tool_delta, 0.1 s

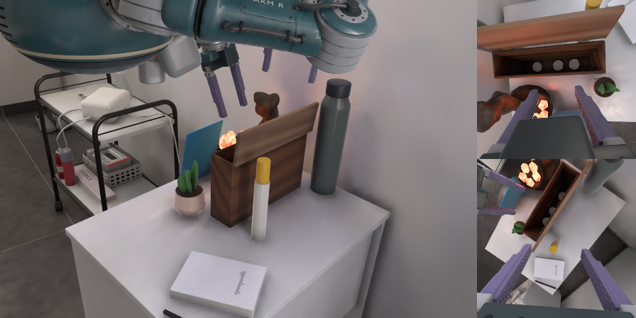R 107 246 809, -8 98 16, 95 13 -27, 80. L 1 374 934, 29 95 -8, -67 14 -73, 58. Camera 622, 2 48 88, 100 -4 0

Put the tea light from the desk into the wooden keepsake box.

R500500500500500500500 L494503497500502500500
